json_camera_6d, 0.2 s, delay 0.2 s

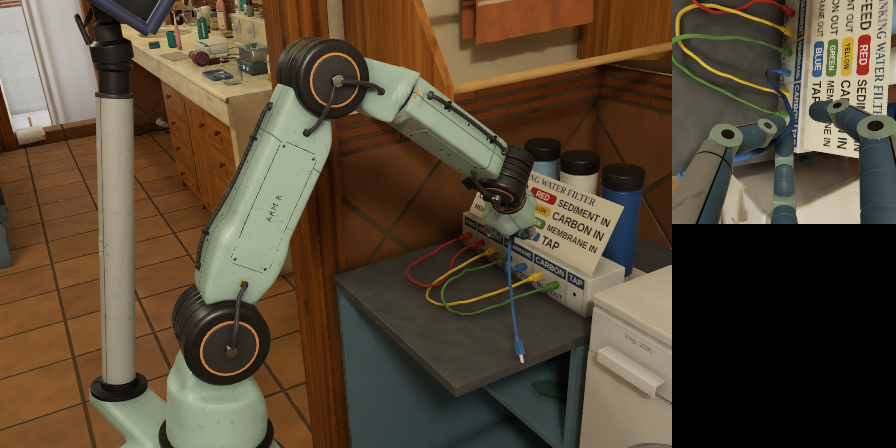R 336 10 1272, 28 35 90, 91 -40 -12, 17, tips 0 -7 146, 30 17 147, -8 5 146. Base. Camera 1487, -7 -91 -41
{"arm": {"position": [0.336, 0.010, 1.272], "rotation": [-0.318, -0.846, 0.428, 0.906, -0.404, -0.125], "gripper": 0.017, "thumb": [0.000, -0.007, 0.146], "index": [0.030, 0.017, 0.147], "middle": [-0.008, 0.005, 0.146]}, "base": [0.000, 0.000, 0.000]}

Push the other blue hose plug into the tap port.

{"arm": {"position": [0.321, -0.005, 1.296], "rotation": [-0.330, -0.845, 0.421, 0.906, -0.409, -0.109], "gripper": 0.003, "thumb": [0.000, -0.004, 0.145], "index": [0.030, 0.017, 0.147], "middle": [-0.004, 0.002, 0.144]}, "base": [0.000, 0.000, 0.000]}
